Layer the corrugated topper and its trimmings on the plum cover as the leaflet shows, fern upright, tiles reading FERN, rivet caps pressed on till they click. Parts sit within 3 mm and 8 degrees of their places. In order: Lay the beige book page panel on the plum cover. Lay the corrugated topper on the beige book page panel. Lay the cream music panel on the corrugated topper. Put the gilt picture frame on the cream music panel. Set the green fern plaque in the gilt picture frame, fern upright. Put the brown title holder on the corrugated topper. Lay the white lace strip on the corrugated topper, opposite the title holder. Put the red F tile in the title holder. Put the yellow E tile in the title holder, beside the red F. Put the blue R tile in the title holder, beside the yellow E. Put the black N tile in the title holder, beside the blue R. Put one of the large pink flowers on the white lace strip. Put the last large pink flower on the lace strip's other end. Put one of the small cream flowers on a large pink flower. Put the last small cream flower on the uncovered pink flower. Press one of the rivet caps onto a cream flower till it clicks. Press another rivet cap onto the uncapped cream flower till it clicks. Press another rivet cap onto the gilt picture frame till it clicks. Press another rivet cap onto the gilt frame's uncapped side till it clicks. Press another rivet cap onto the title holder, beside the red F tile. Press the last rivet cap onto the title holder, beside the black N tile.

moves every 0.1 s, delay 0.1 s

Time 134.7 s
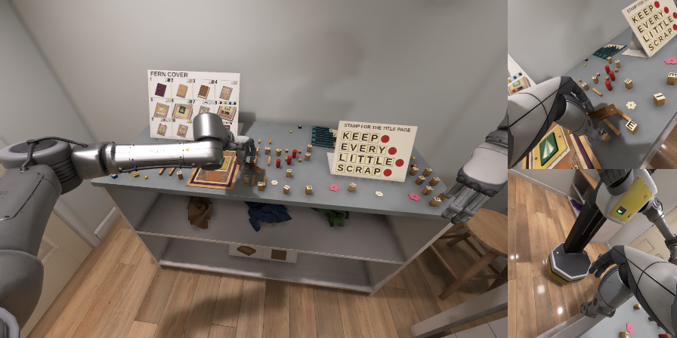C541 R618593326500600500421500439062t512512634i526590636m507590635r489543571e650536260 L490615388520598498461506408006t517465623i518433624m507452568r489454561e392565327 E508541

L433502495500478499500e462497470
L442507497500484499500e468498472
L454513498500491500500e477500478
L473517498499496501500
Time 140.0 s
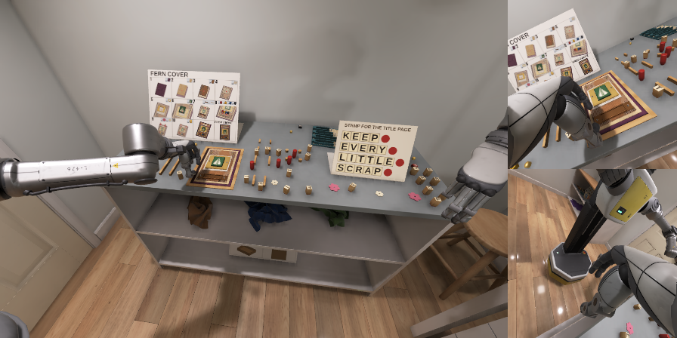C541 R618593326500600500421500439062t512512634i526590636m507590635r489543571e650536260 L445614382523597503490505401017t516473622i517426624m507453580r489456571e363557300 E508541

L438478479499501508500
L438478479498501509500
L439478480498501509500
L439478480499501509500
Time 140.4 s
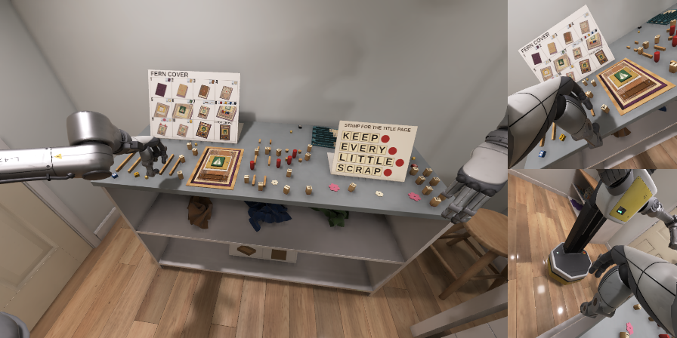C541 R618593326500600500421500439062t512512634i526590636m507590635r489543571e650536260 L420605373511599501488503401017t516473622i517426624m507453580r489456571e354539283 E508541

L439478479499501508500
L441478480499501507500
L449481483
L460486486499500502500
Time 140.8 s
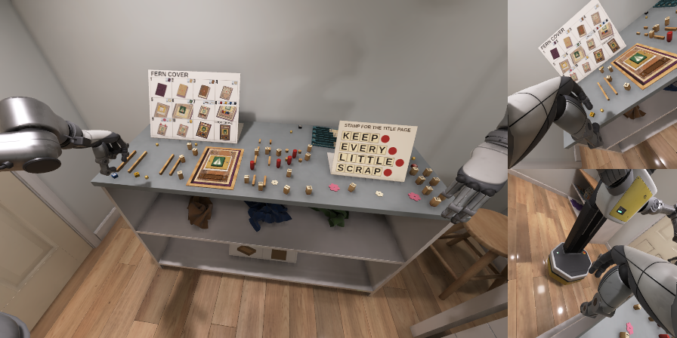C541 R618593326500600500421500439062t512512634i526590636m507590635r489543571e650536260 L395596365501600501487501401017t516473622i517426624m507453580r489456571e352523264 E508541

L477492492
hold
L500499499
hold
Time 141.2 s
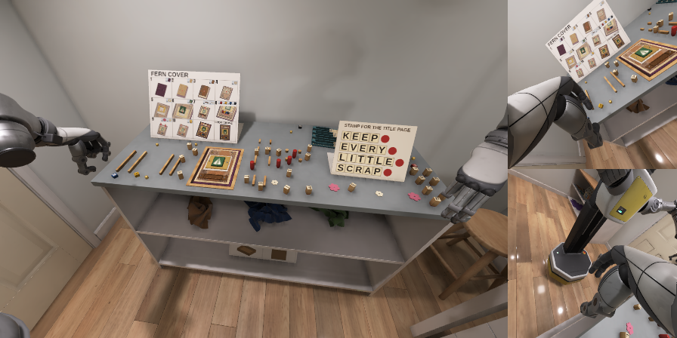C541 R618593326500600500421500439062t512512634i526590636m507590635r489543571e650536261 L386593362500600500487500401017t516473622i517426624m507453580r489456571e353518257 E508541

B501500499
B506501495
B517504488
B529506479
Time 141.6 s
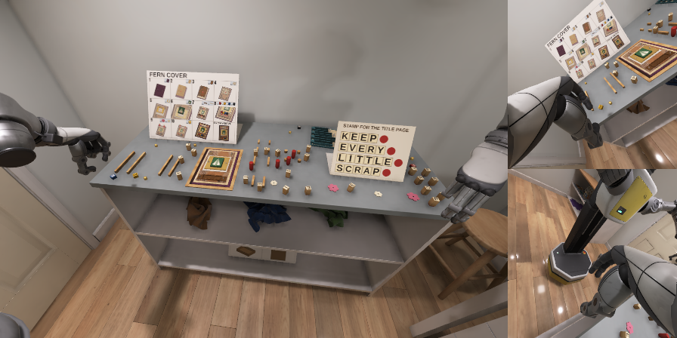C541 R618593326500600500421500439062t512512634i526590636m507590635r489543571e650536262 L387593363500600500487500401017t516473622i517426624m507453580r489456571e353518257 E508541

B540508471
B548509465
B553510462
B554510461
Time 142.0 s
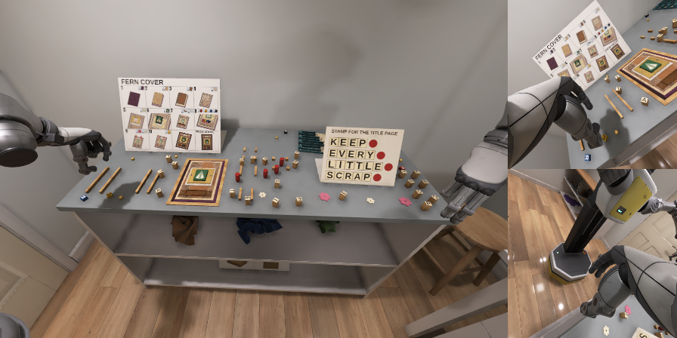C541 R618593326500600500421500439062t512512634i526590636m507590635r489543571e650537260 L387594363500600500487500401017t516473622i517426624m507453580r489456571e352518253 E508541

B552509462
L500498497 B548509465
B540508472
B529506479
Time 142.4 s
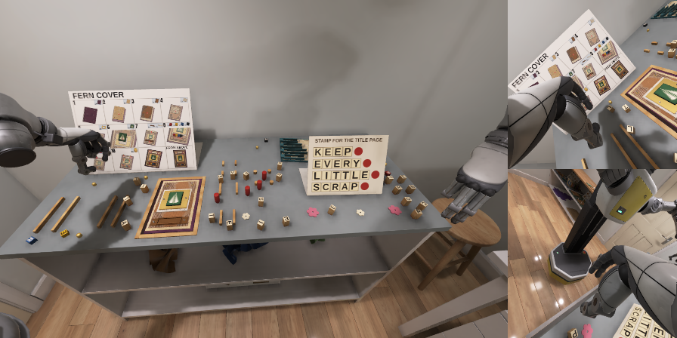C541 R618593326500600500421500439062t512512634i526590636m507590635r489543571e650536259 L386594362500600499487499401017t516473622i517426624m507453580r489456571e352517252 E508541

B516503488
hold
hold
hold
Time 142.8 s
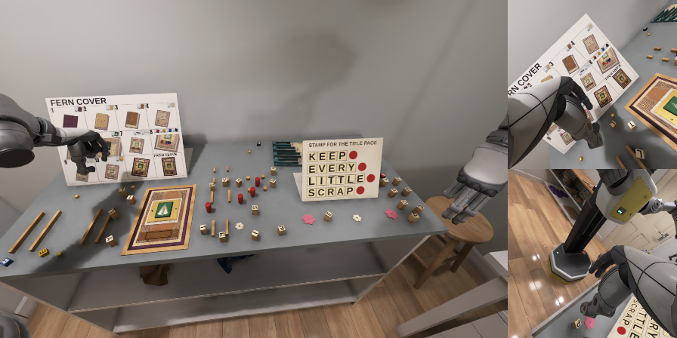C541 R618593325500600500421500439062t512512634i526590636m507590635r489543571e650536259 L386593361500600500487500401017t516473622i517426624m507453580r489456571e353517256 E508541

hold
hold
hold
hold
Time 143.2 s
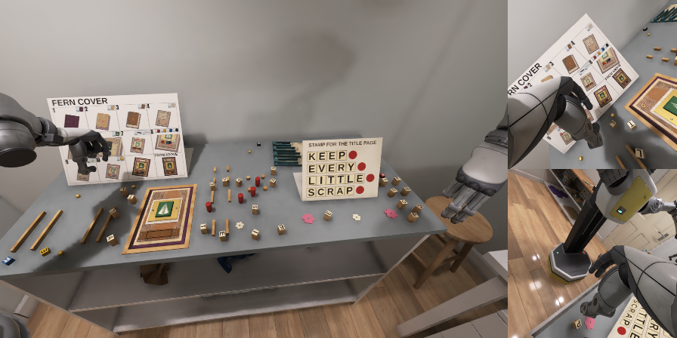C541 R618593326500600500421500439062t512512634i526590636m507590635r489543571e650536260 L387594362500600499487499401017t516473622i517426624m507453580r489456571e353518257 E508541

hold
hold
hold
hold
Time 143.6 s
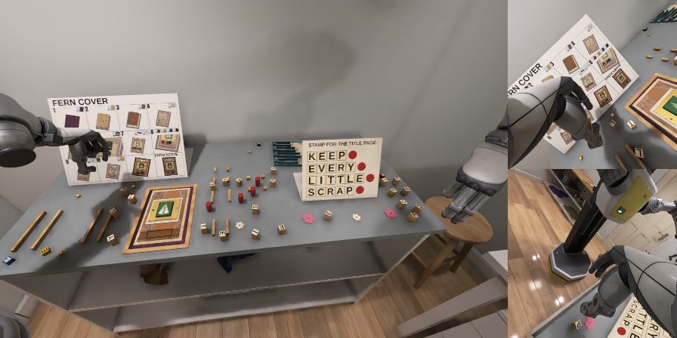C541 R618593326500600500421500439062t512512634i526590636m507590635r489543571e650536261 L387593362500600500487500401017t516473622i517426624m507453580r489456571e353518257 E508541

Lt499502502i500496503m500500503r500501501
Lt497511509i501485510m499499519r500502513
Lt495525512i503472512m498478543r499495537
Lt494531508i504470506m499443549r497458556
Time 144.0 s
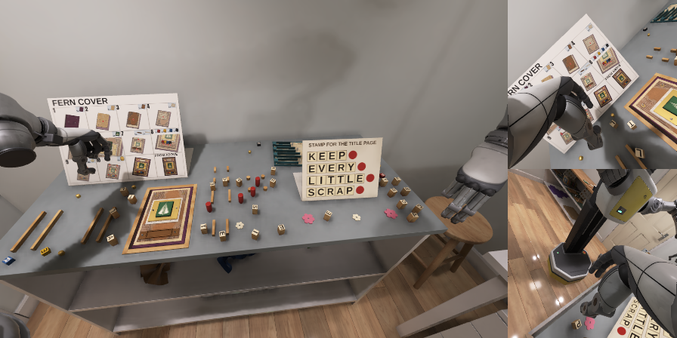C541 R618593326500600500421500439062t512512634i526590636m507590635r489543571e650536260 L387593362500600500487500401030t514481629i517414632m506454594r489459580e353518257 E508541

Li506483501m501444532r500438545
Lt498511498i505492498m502463509r500448520
Lt499505499m501482500r500473501
Lr500485498
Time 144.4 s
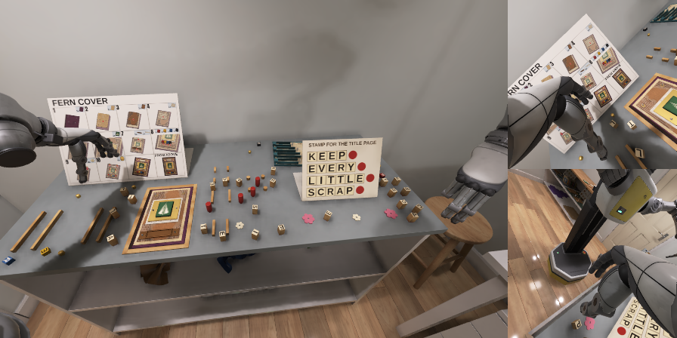C541 R618593326500600500421500439062t512512634i526590636m507590635r489543571e650536260 L387593362500600500487500401099t509508633i524390635m507395635r488399633e353518257 E508541

L501498499t500501500i500503500m500503500r500498499
L508493503t501496501i500507501m500510500r500505499
L518488509t501492501i500509501m500512500r500511500
L534488518t502490500i500510500m500510500r500511500
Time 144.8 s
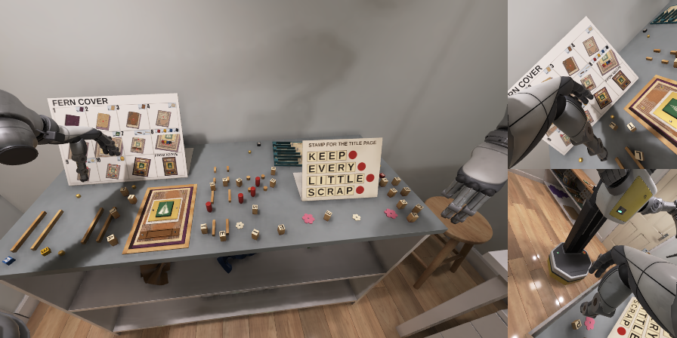C541 R618593326500600500421500439062t512512634i526590636m507590635r489543571e650536261 L389592363500600500487500401095t509507634i524394635m506397635r488396631e353518258 E508541

L547491526499499500500t502490500i500510500m500510500r500511500
L554494531497499498500t501491500i500510500m500510500r500510500
L557495533496498497500t502491500i500510500m500511500r500510500
L558495533496497497500t502490500i500511500m500511500r500510500
